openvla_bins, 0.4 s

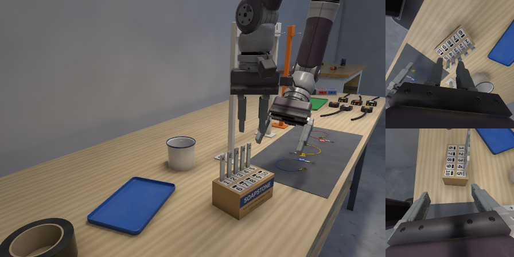R 220 38 671, -43 86 -28, -82 -24 51, 94. L 130 -6 577, 3 95 31, -99 -2 16, 32. Camera 370, -2 -95 -32

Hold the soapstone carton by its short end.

124 147 136 107 167 139 255 140 131 150 128 154 137 79
